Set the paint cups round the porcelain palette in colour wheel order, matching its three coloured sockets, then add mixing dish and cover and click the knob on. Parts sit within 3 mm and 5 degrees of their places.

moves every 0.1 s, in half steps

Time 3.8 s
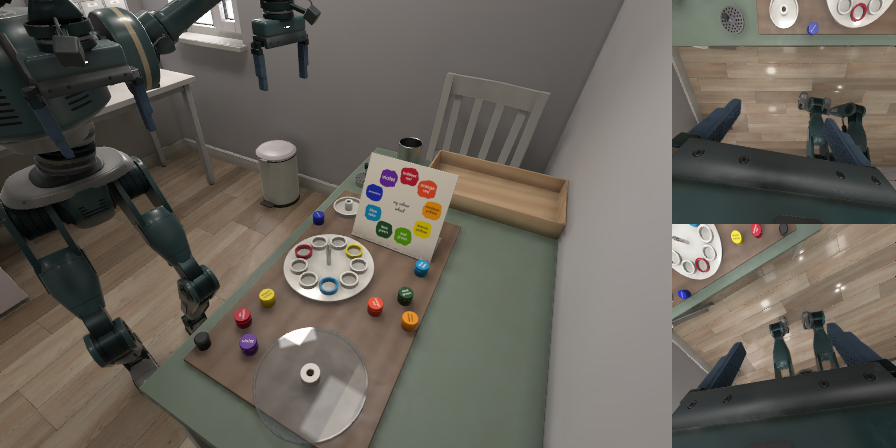C541 R413561369500600500432500427110e349517332 L470564451500600500432500426110e431519515

hold
B503500501
B512499505
B524498510
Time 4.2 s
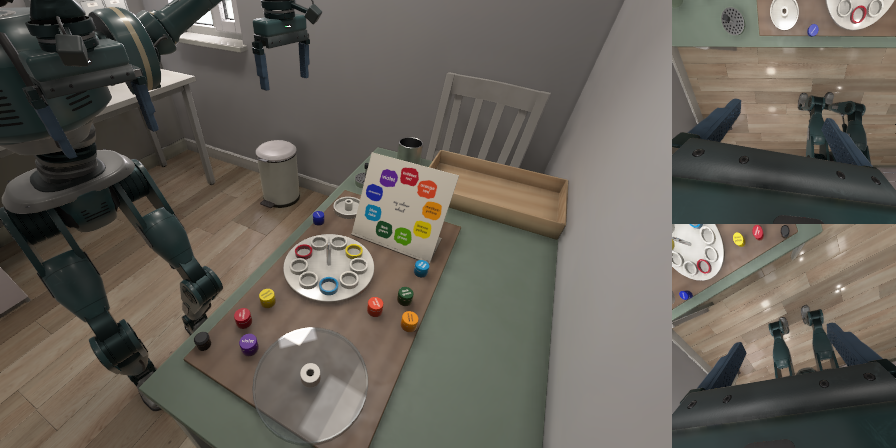C541 R416560368500600500433500426110e351517331 L472564451501600499433500426110e432519514

B536496515
B546496520
B555495524
B561495526
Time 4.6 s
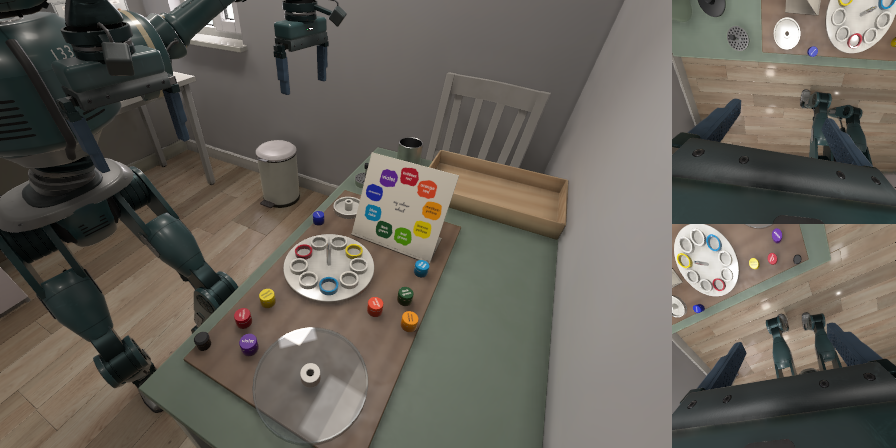C541 R433560359500600500437500422110e369517319 L485564444501600499438500422110e440519507

B565495527
B567495528
B567495529
B564495528
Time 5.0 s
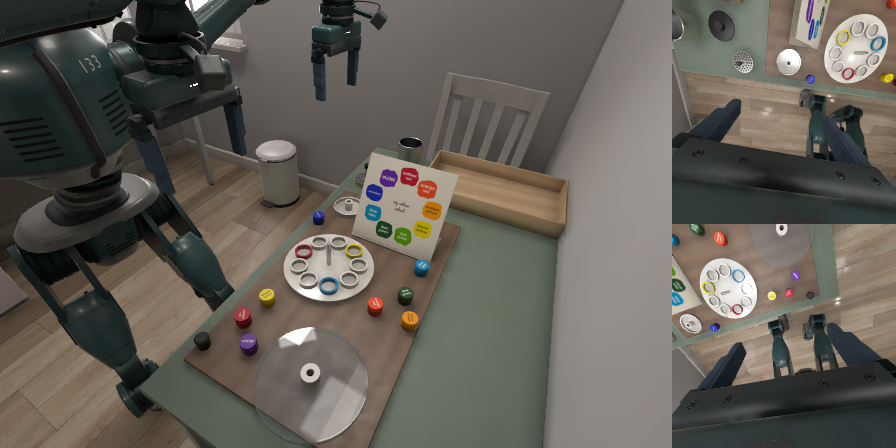C541 R459561347500600500444500417110e398517302 L503564436500600500444500417110e453519495

B558495525
B551496522
B542497518
B532497514
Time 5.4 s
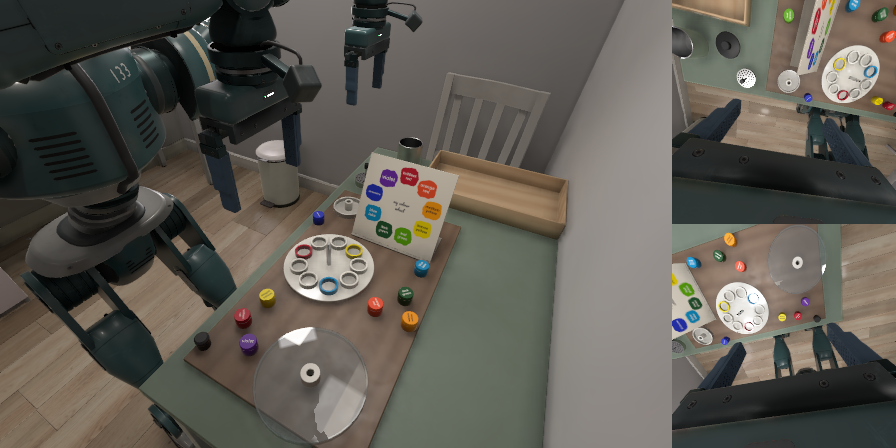C541 R479561340500600500449500414110e422517290 L517564432500600500449500414110e464519487

B520498508
hold
hold
hold
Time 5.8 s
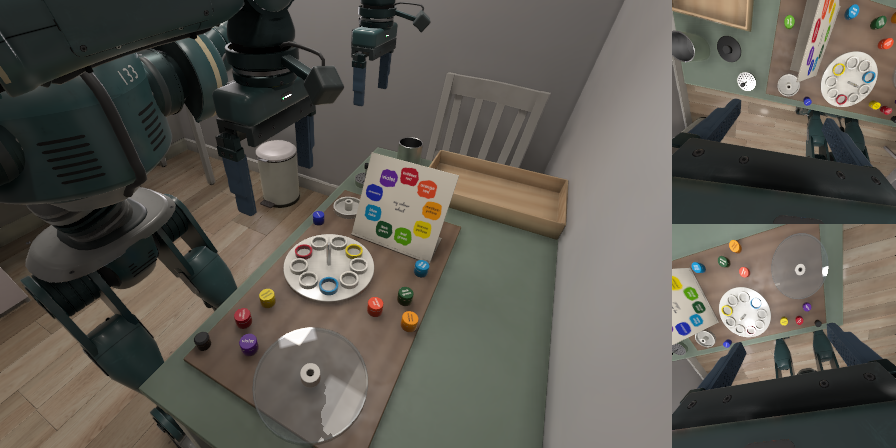C541 R481560339500600500450500413110e427517288 L519564431500600500450500413110e467519485

B501500500
L504500503
L507500509498500500500
L507500519496502499500e492512513
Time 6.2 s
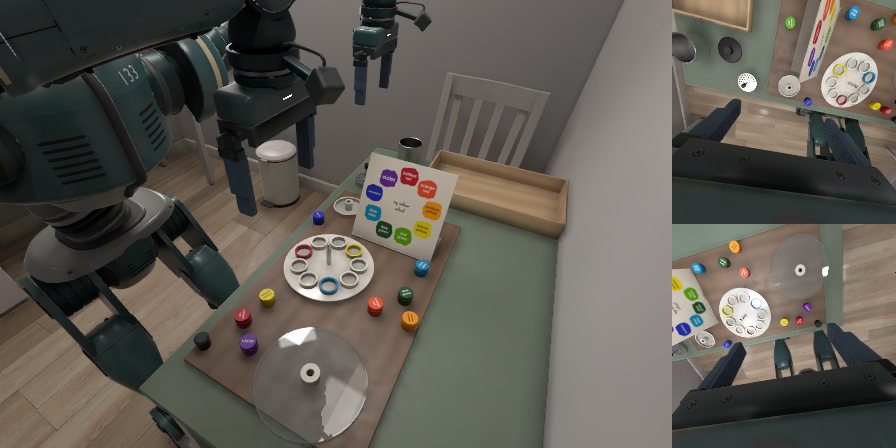C541 R482561338500600500450500413110e427517288 L520564432501600499450499413110e467520485

L510502526494502497500e489516516
L513504531492502497500e486522520
L516506535492504497500e488528520
L516510537490506496500e488532520
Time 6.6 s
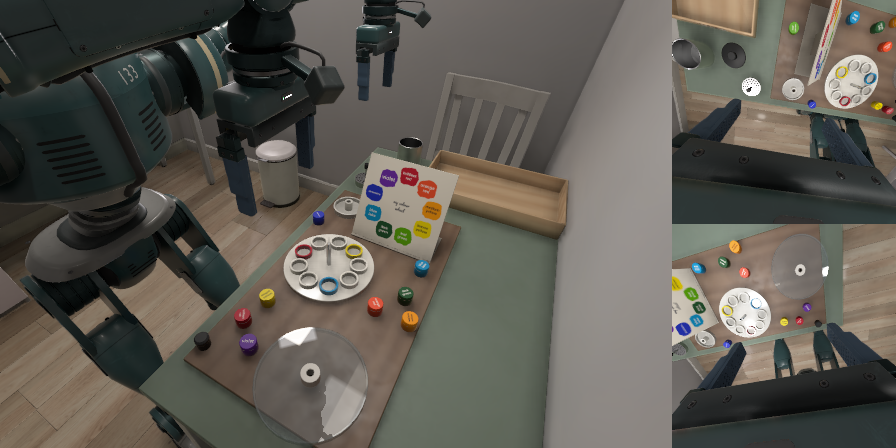C541 R482561338500600500450500413110e428517288 L523565439503600493448496415110e465524489

L518514538490508496500e490540521
L518518536489510496500e495546519
L519524534488514498500e497550518
L520528526490516498500e502550513
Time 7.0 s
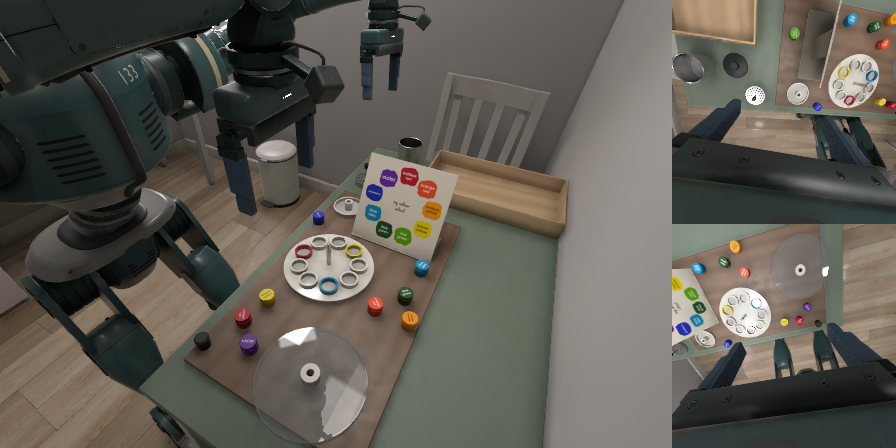C541 R482560338500600500450500413110e428517288 L527569447504599484441489420110e463534493

L523532518490518496500e507550507
L525532510490522496500e514554502
L526532500491524494500e521552497
L526532490493526495500e526546492
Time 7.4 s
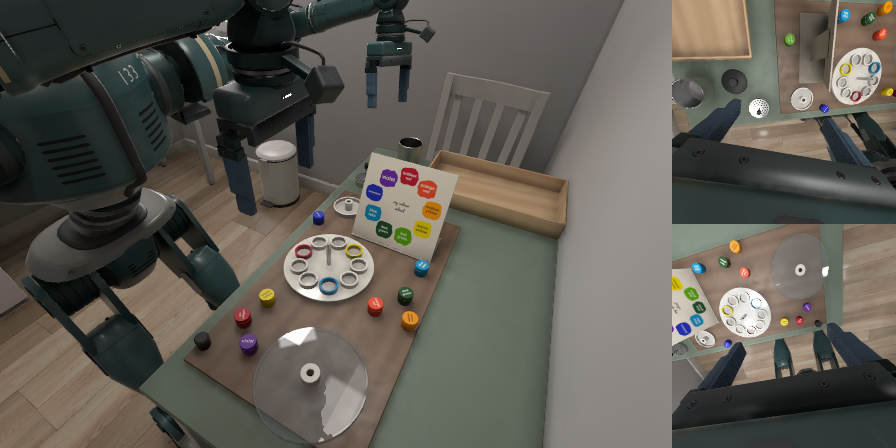C541 R482560339500600500450500413110e427517288 L532576448504597476428486432110e466545494

L527528482495528493500e529540487
L528522476495530493500e532538481
Re498498500 L529518471497530493500e534530477
L530514469499530492500e535522475
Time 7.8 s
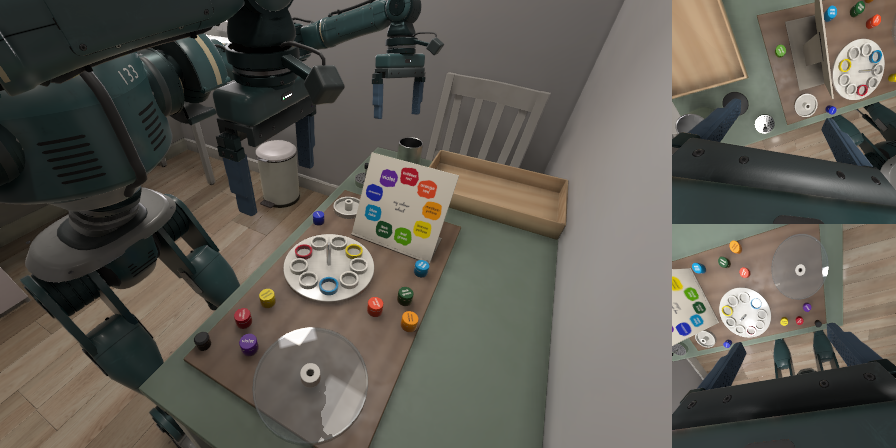C541 R482561338500600500450500413110e427517288 L538581443503596473415488448110e472552490

L528506464502532490500e537514474
L526502464504530490500e535508474
L523498470503524492500e528502476
L521494473503522492500e526498480
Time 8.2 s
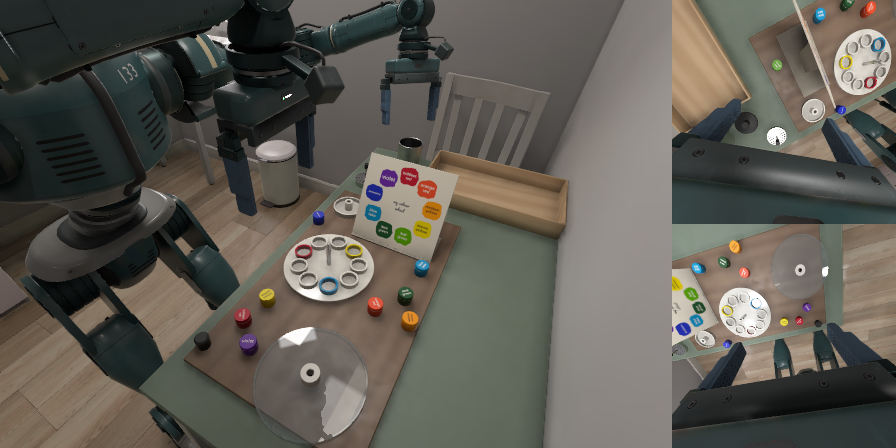C541 R482561338500600500450500413110e427517288 L543581436503597474406494467110e479554484

L518494477503520492500e521496481
L516492480503516492500e517496485
L511494484503512494500e512498488
L508496491503508496500e507498493
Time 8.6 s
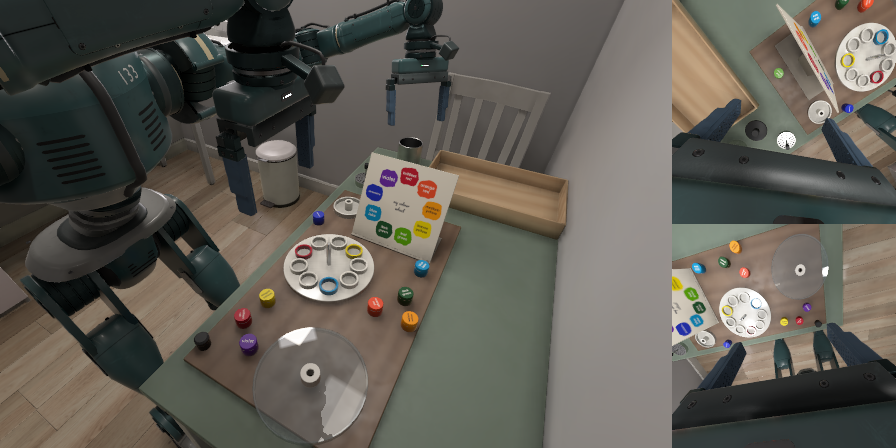C541 R482561338500600500450500413110e427517288 L546580432505597476402500478110e483554481

L503498494e505496497
hold
hold
hold
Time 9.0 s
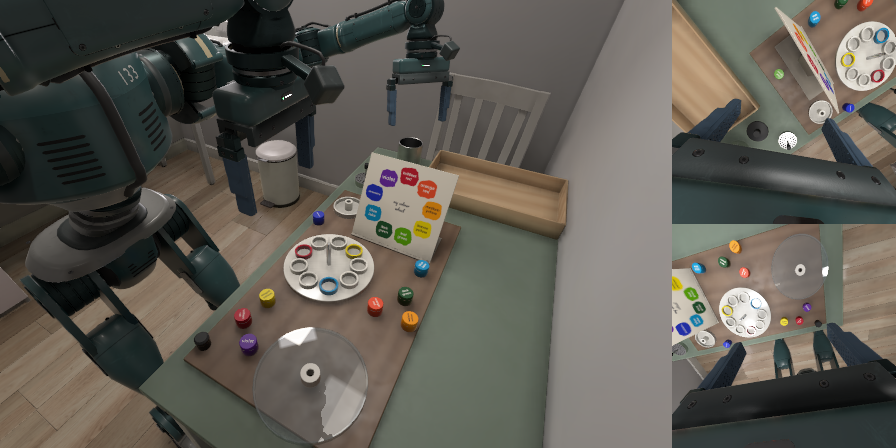C541 R482561338500600500450500413110e427517288 L546579432505597476402500479110e484553480

R490492478 L503526496496510499460
R479484454 L506554489492520499460
R469482430 L510576479492526499460
R462488416 L513586472490528498460
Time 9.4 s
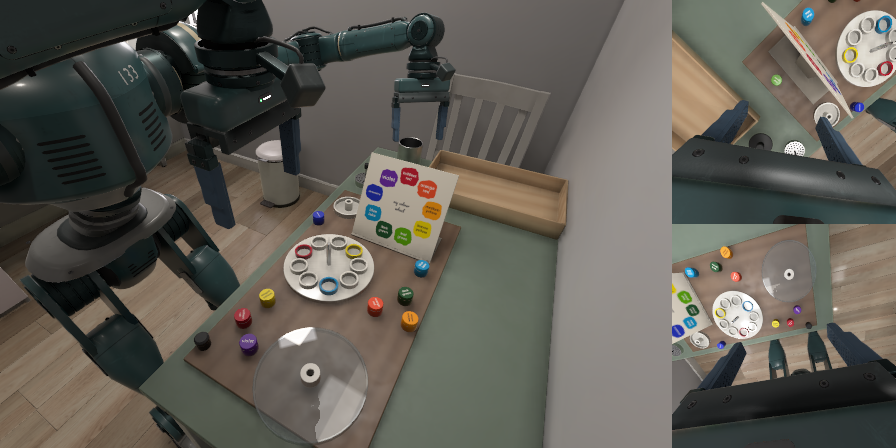C541 R477558328500600500450500413110e422517281 L548591429502596471400500493088e483555481

R459492408 L518592467490528500460
R457496407 L518592465490528500460
R457498407 L518592465490526500500
R457500407e433512450 L518592465492524501500
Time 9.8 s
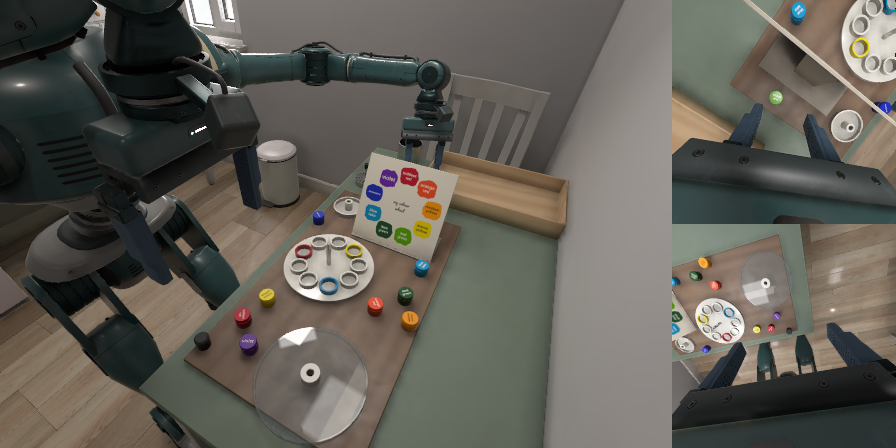C541 R468557308500600500450500413110e409520268 L552611422495593464401500513052e487561476

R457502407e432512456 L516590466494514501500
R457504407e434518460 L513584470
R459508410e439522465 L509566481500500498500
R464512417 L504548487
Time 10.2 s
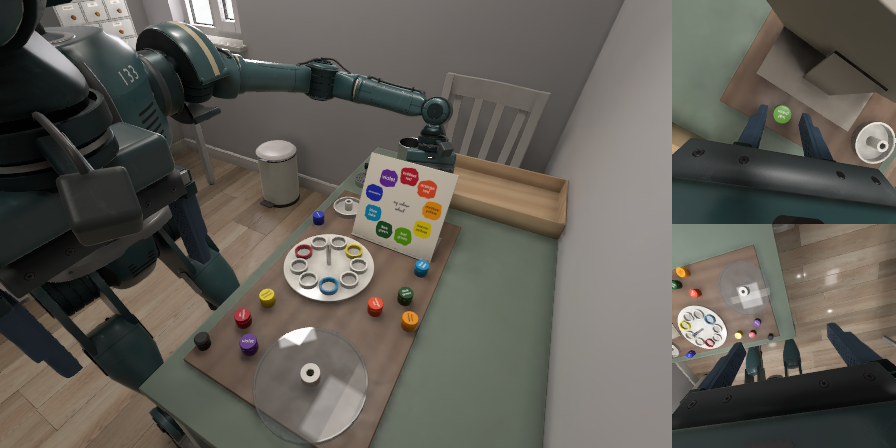C541 R459558289500600500450501413110e395524259 L555627416494593463402500517043e491568469

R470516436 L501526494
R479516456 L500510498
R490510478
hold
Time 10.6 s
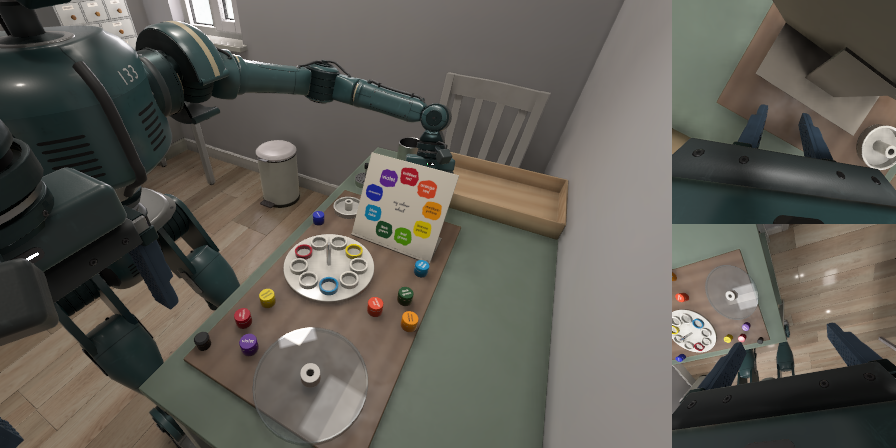C541 R456561281500600500450500413110e388527256 L555629416494593463401501517043e491569468

hold
hold
hold
L481496515
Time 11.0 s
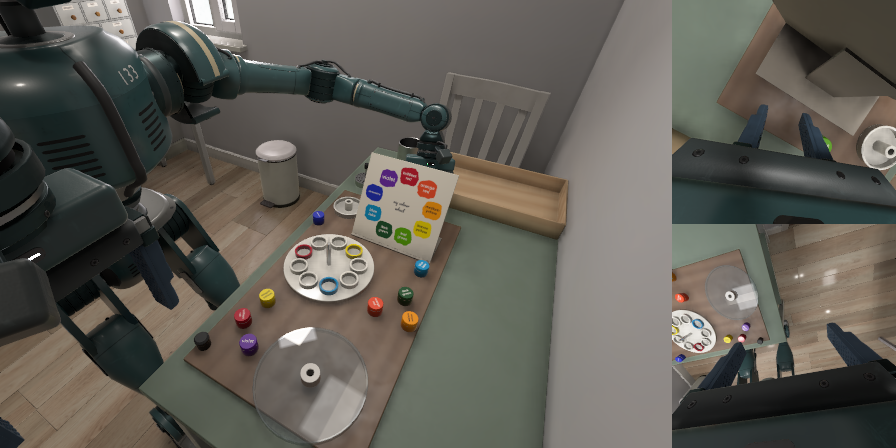C541 R456561281500600500450500413110e388527256 L555629416494593463401501517043e491569468

L462494532502502500500
L443494547508510499500
L435498548517518497500
L442504541523522494500
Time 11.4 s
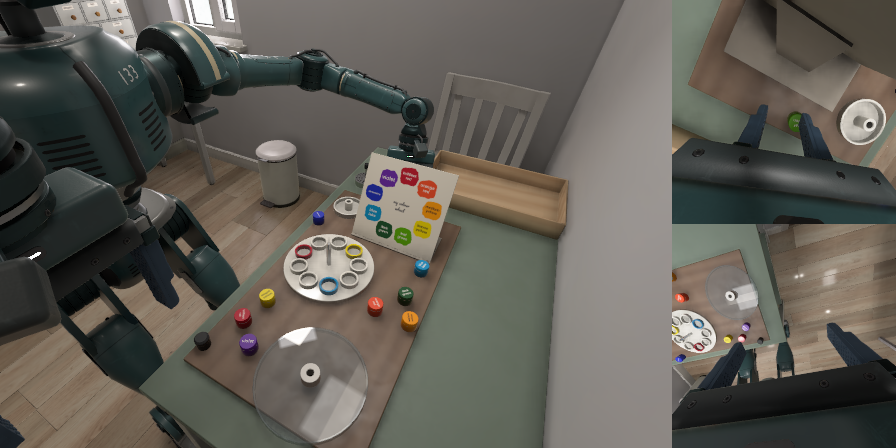C541 R456561281500600500450500413110e388527256 L543628425493596472403501526043e484565478

L458508529521522494500
L479506515513516496500
hold
hold
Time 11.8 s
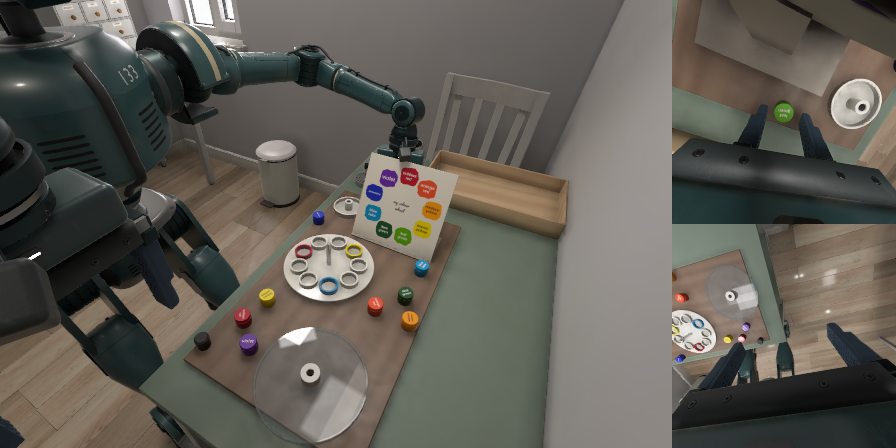C541 R456561281500600500450500413110e388527256 L539629428494598481406501534043e482563481

L500500500
L500502500
L500512500
L498524500
L498530500
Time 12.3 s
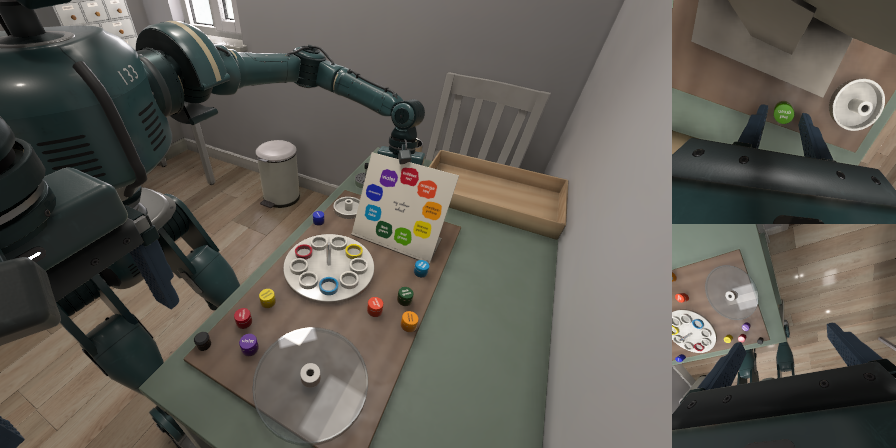C541 R456561281500600500450500413110e388527256 L539631428494598480406501534043e482564481

L500530500
L500522500
L500512502
L500504500
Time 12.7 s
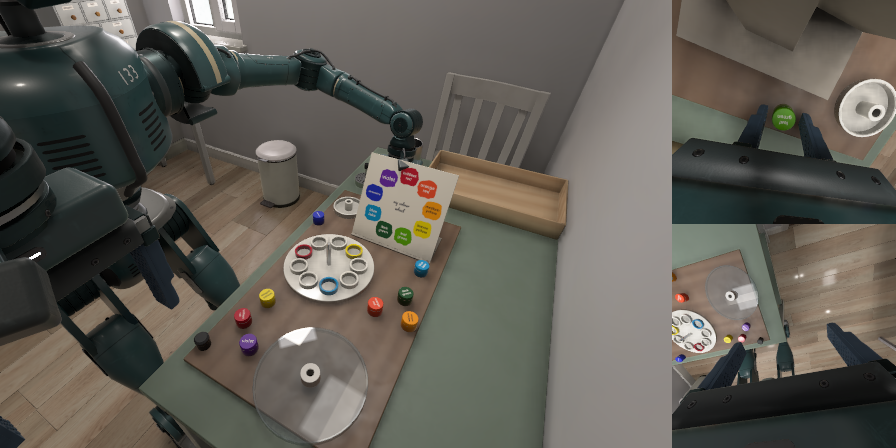C541 R456561281500600500450500413110e388527256 L538636428493598480406501534043e482566480

hold
L500500500500500500483
hold
hold
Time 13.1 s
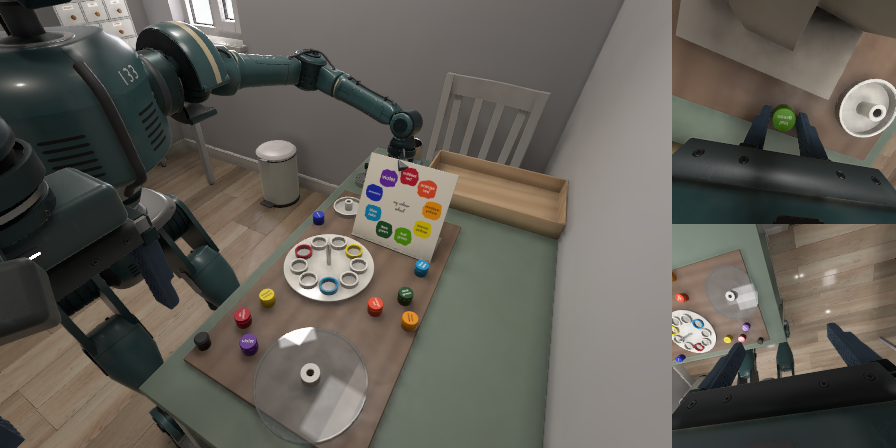C541 R456561281500600500450500413110e388527256 L538636428493598480406501534030e482566480

hold
L500498500
L500488500
L500474502500500500497
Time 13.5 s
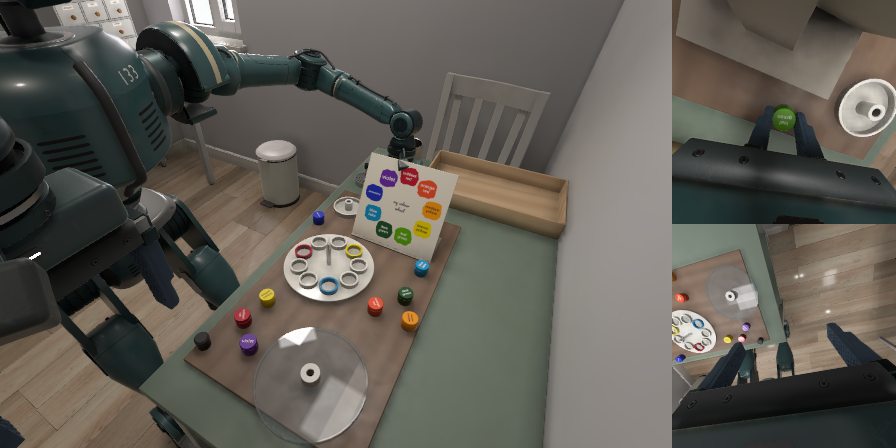C541 R456561281500600500450500413110e388527256 L538636428493598480406500534029e482565480

L496456511500500500497
L486442524500500500497
L464428530
L442422531
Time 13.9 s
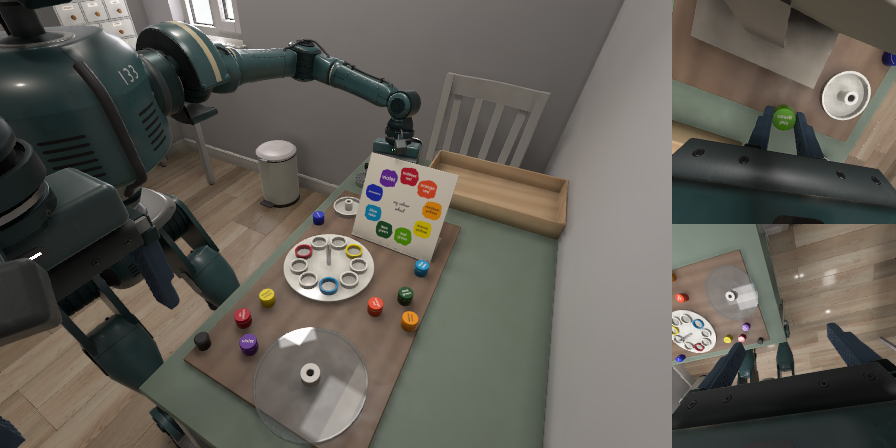C541 R456561281500600500450500413110e388527256 L535624432494598480406501534029e478560485

L421426521
L412436507500500502500
L408448482
L412458457
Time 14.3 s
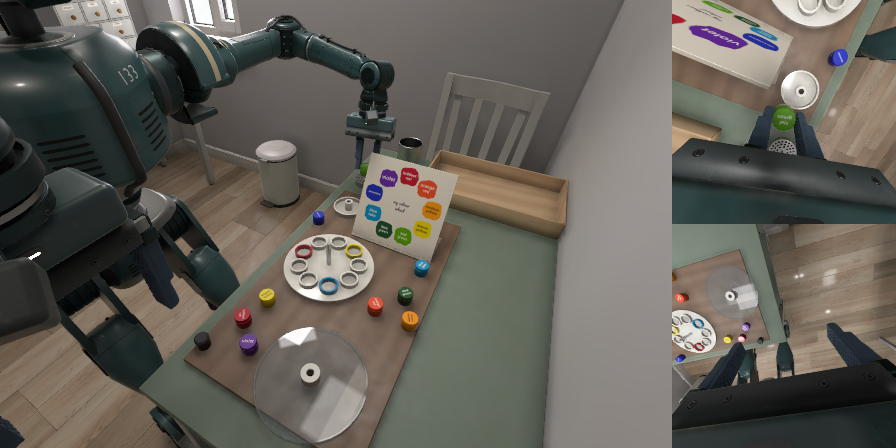C541 R456561281500600500450500413110e388527256 L517610433494598481406501534029e466549494

L427476429
L447492408
L470508393
L486516390e576558446
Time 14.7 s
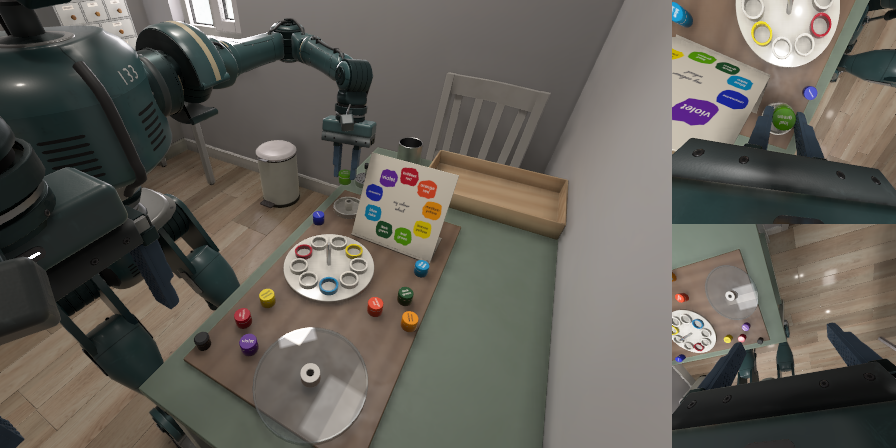C541 R456561281500600500450500413110e388527256 L506608416493598481406500534029e471553491

L500524391e579556432
L508530394e574552423
L516538395e570550413
L523542398e558552412
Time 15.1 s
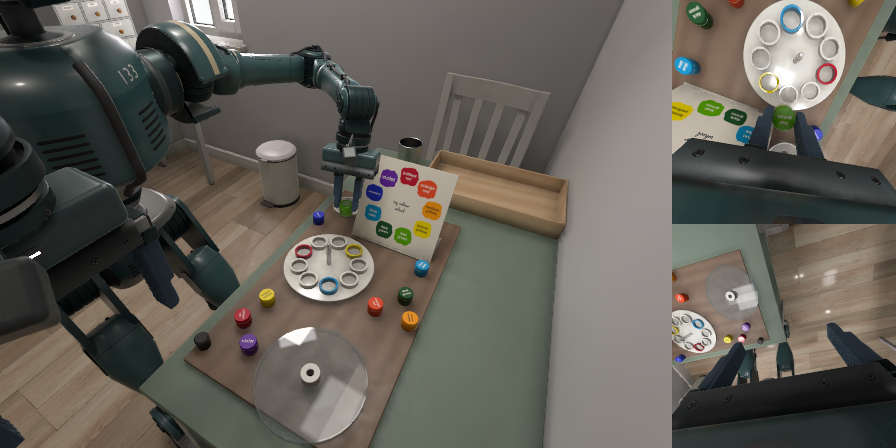C541 R456561281500600500450500413110e388527256 L507614393493598481406500534029e487564475

L527546403e547546413
L527550413
L521548437
L515542460
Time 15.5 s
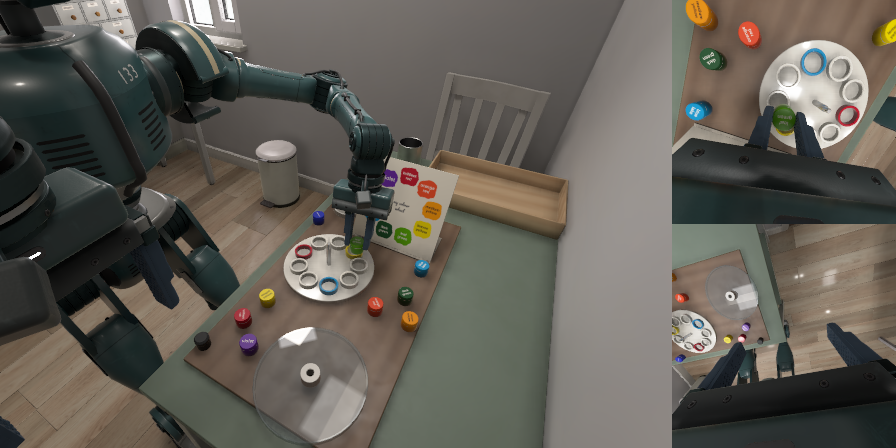C541 R456561281500600500450500413110e388527256 L512624375492598481406499534029e495573458

L507524483
L503508496
hold
hold
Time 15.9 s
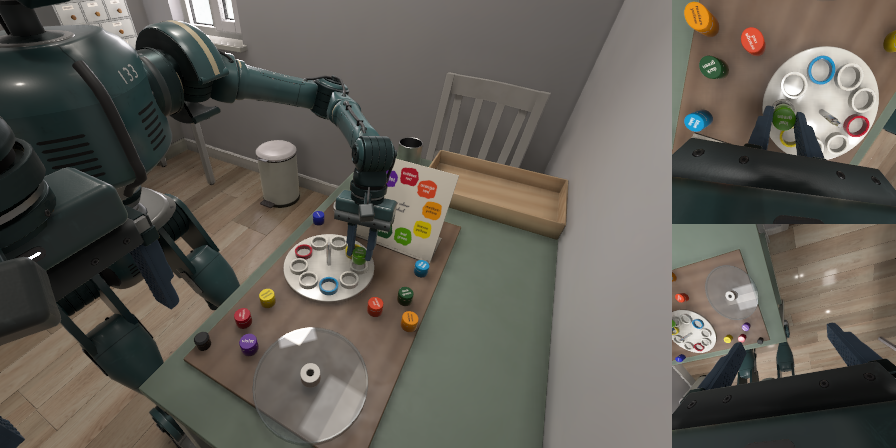C541 R456561281500600500450500413110e388527256 L513627373493598481406500534029e496575455

L501512504
L501522506
L499526504
L500522502
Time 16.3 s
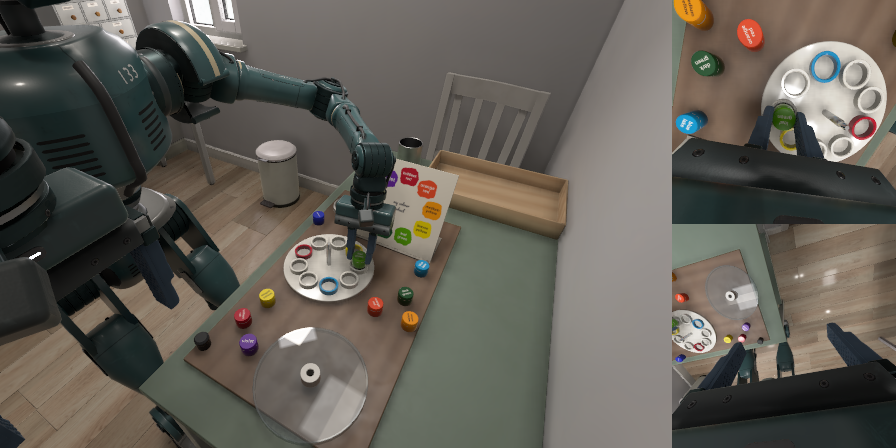C541 R456561281500600500450500413110e388527256 L513631374493598481406500534029e495576456

L500518500
L500514500
L500508500
L500504500500500500509
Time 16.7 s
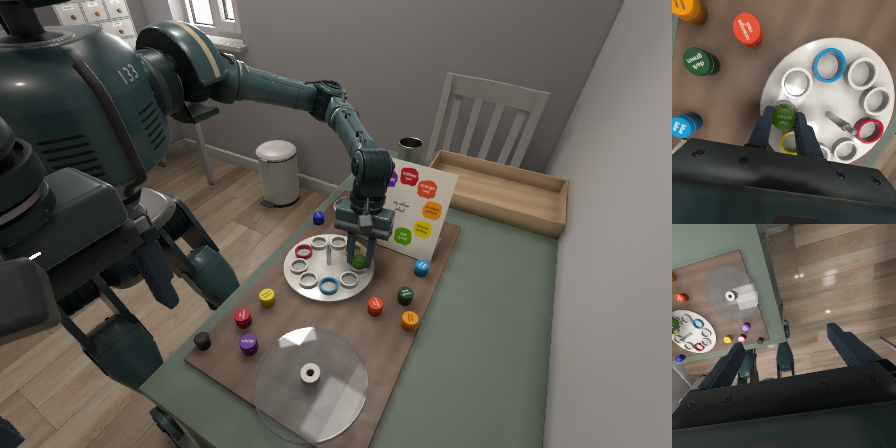C541 R456561281500600500450500413110e388527256 L513634374493598481406500534029e495577456

L500500500
L500498500
L500486500
L503476496500500498505
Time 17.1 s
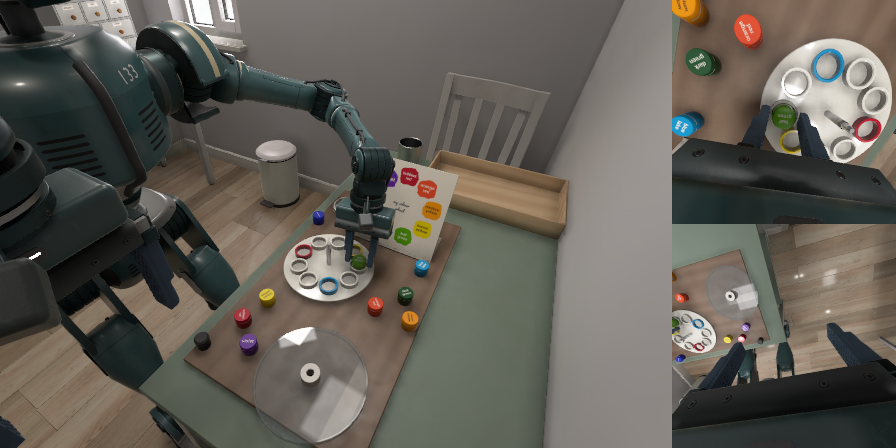C541 R456561281500600500450500413110e388527256 L514632374493598481406500534042e495577456

L517472485505500497500
L536472470511500496500
L555480453513500496500
L569488441515500494500
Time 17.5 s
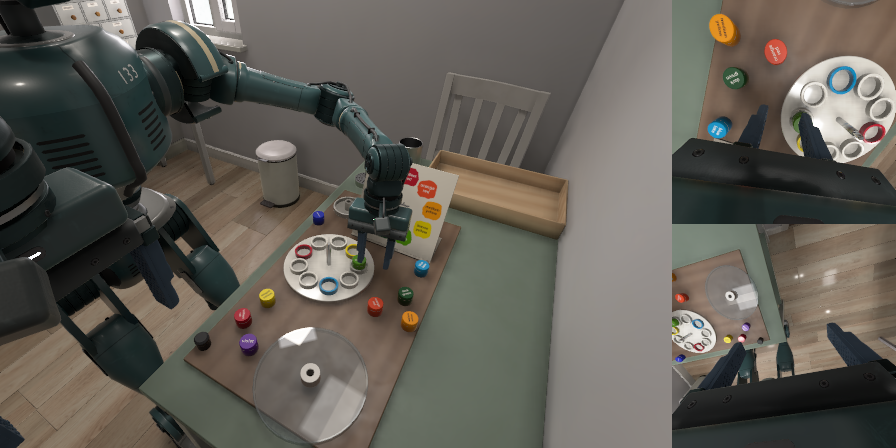C541 R456561281500600500450500413110e388527256 L522627367495599488406500534043e499575446

L574498438515500494500
L569506441513500494500
L554516455513500494500
L537518472513500494500
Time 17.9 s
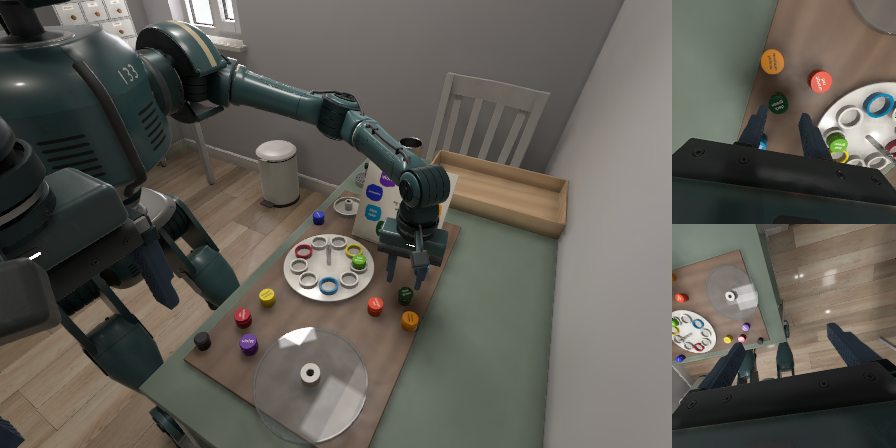C541 R456561281500600500450500413110e388527256 L535629356498600498406499534043e502574425

L518514487
hold
hold
L500502500500500498500
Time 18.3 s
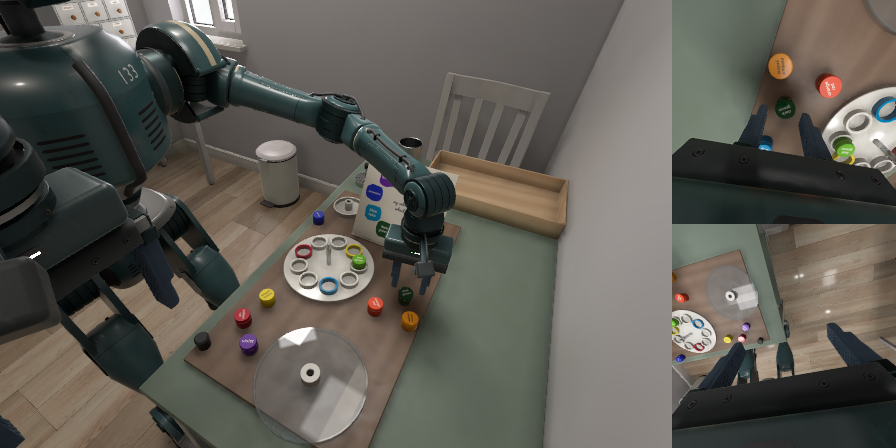C541 R456561281500600500450500413110e388527256 L536630355500600500406500534043e502574421

hold
L500500500
L500502500
L498512500
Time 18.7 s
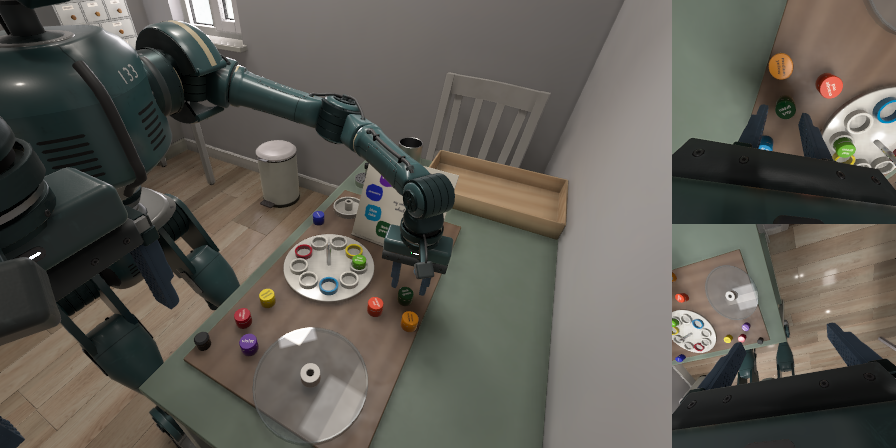C541 R456561281500600500450500413110e388527256 L536630355500600500406500534043e502574421

L496524499
L496530501
L498530500
L500522500
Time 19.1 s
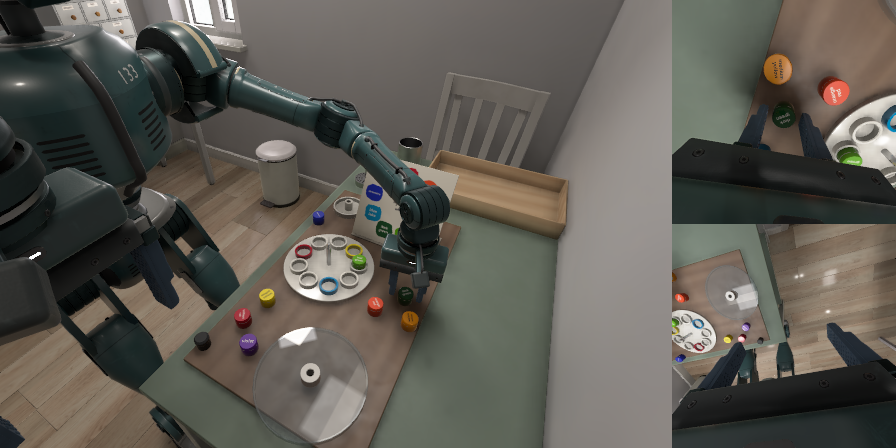C541 R456561281500600500450500413110e388527256 L536636354500600500406500534043e501576421

L500512500
hold
L500502500
L500500500500500500483
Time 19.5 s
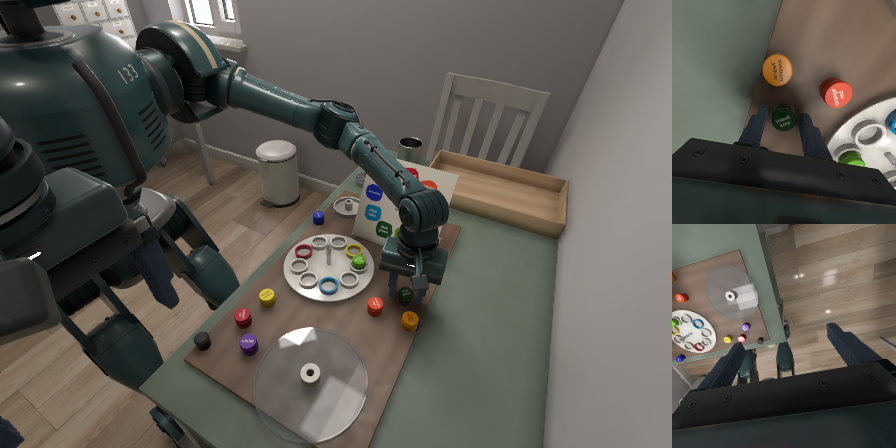C541 R456561281500600500450500413110e388527256 L536637355500600500406500534042e500577420

L500500500e502496502
Le504492503
hold
L500498500
